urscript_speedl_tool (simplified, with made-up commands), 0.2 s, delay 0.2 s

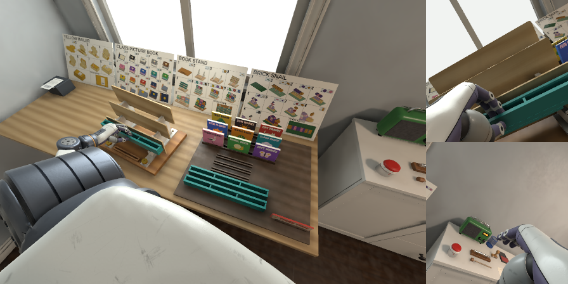R 594 374 47, 32 85 42, 50 -53 68, 96, tips 15 -12 123, 21 106 124, 4 106 125, -13 107 122, -28 104 102. L -409 638 520, 38 85 36, -34 49 -80, 7, tips 15 -40 123, 24 -62 125, 6 -62 124, -10 -42 56, -22 -42 51. Base. Head 37 52. Camera 752, 0 79 61, 100 0 0

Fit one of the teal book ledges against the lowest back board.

right: speedl(in_tool([0.000, 0.000, 0.000, 0.00, 0.00, 0.00]), a=5)
right: rq_move(0)
right: set_thumb([0.000, 0.000, 0.000])
right: set_index([0.000, 0.000, 0.000])
right: set_middle([0.000, 0.000, 0.000])
right: set_ring([0.000, 0.000, 0.000])
right: set_little([0.000, 0.000, 0.000])
left: speedl(in_tool([-0.005, 0.008, 0.021, 0.02, -0.01, 0.01]), a=5)
left: rq_move(255)
left: set_thumb([0.000, 0.000, 0.000])
left: set_index([0.000, 0.000, 0.000])
left: set_middle([0.000, 0.000, 0.000])
left: set_ring([0.000, 0.000, 0.000])
left: set_little([0.000, 0.000, 0.000])
set_base([0.000, 0.000, 0.00])
set_head([0.00, 0.00])
